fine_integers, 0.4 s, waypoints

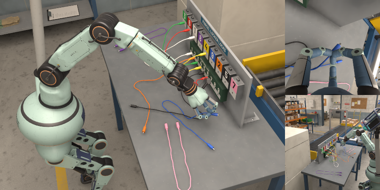R 587 -379 938, 52 -30 -80, -15 -95 26, 1, tips 0 -9 133, 5 3 130, -8 6 133. Base. Camera 71 -1322 2088, 16 70 -70, 96 -28 -6
58749,-37943,93769,27249,-1012,8013,93,0,-880,13302,504,345,12980,-824,649,13316,0,0,0

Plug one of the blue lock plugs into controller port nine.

59026,-31813,94116,27339,2978,9158,0,0,120,12603,-407,-255,12280,487,-255,12122,6,-1,0
